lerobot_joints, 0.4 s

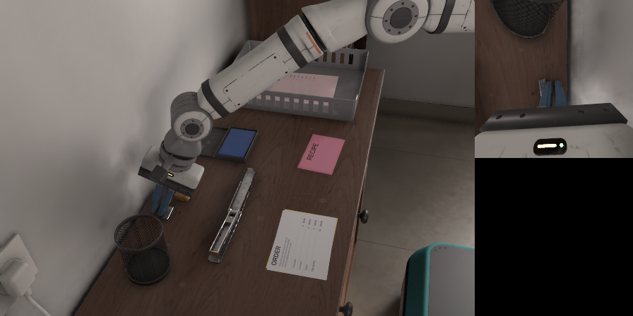R joints -26 75 46 1 34 -70, 798 370 17, 37 20 -91, 92 5 38, 6. Torso joints 541. Camera 388 949 698, 28 -71 -64, -95 -31 -7
{"j1.pos": -26.5, "j2.pos": 74.9, "j3.pos": 46.1, "j4.pos": 1.3, "j5.pos": 34.5, "j6.pos": -69.8, "grip.pos": 5, "t1.pos": 541.3}

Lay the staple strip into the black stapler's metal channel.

{"j1.pos": -27.4, "j2.pos": 69.2, "j3.pos": 58.8, "j4.pos": 0.8, "j5.pos": 27.6, "j6.pos": -68.7, "grip.pos": 7, "t1.pos": 541.1}
